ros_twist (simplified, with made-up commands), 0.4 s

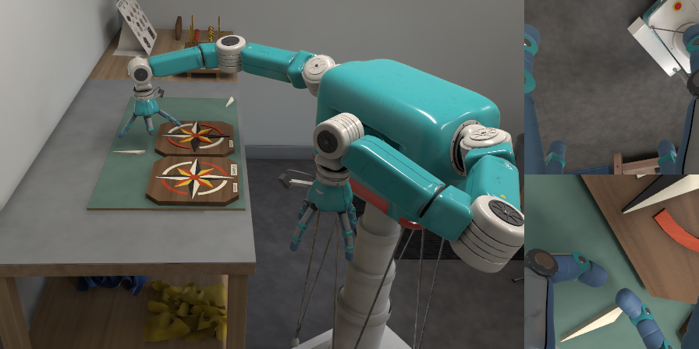R 422 -660 51, -9 2 -100, 22 98 0, 15, tips 0 -14 111, 96 0 108, 0 14 111, -94 0 110. L 405 206 199, 0 0 -100, 0 -100 0, 126, tips 0 73 123, 73 0 123, 0 -73 123, -73 0 123. Base. Camera 972 802 793, -49 -71 -50, -84 54 5

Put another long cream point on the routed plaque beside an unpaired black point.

right_twist: {linear: {x: 0.151, y: 0.062, z: -0.021}, angular: {x: -0.01, y: 0.00, z: -0.49}}
right_gripper: {position: 0.016}
right_thumb: {thumb_x: 0.000, thumb_y: 0.000, thumb_z: 0.000}
right_index: {index_x: 0.000, index_y: 0.000, index_z: 0.000}
right_middle: {middle_x: 0.000, middle_y: 0.000, middle_z: 0.000}
right_ring: {ring_x: 0.000, ring_y: 0.000, ring_z: 0.000}
left_twist: {linear: {x: 0.000, y: 0.000, z: 0.000}, angular: {x: 0.00, y: 0.00, z: 0.00}}
left_gripper: {position: 0.126}
left_thumb: {thumb_x: 0.000, thumb_y: 0.000, thumb_z: 0.000}
left_index: {index_x: 0.000, index_y: 0.000, index_z: 0.000}
left_middle: {middle_x: 0.000, middle_y: 0.000, middle_z: 0.000}
left_ring: {ring_x: 0.000, ring_y: 0.000, ring_z: 0.000}
cmd_vel: {linear: {x: 0.000, y: 0.000}, angular: {z: 0.000}}
